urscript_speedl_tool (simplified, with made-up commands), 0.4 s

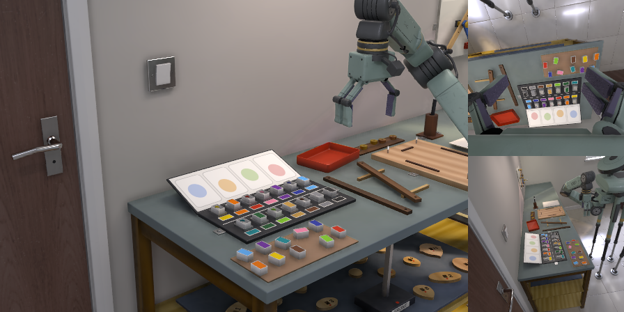R 285 378 1261, 0 100 0, -87 0 -50, 120. Base. Camera 685, 0 34 94, 100 1 0

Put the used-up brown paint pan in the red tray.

speedl(in_tool([0.000, 0.000, 0.000, 0.00, 0.00, 0.00]), a=5)
rq_move(0)
set_base([0.056, -0.072, 0.097])
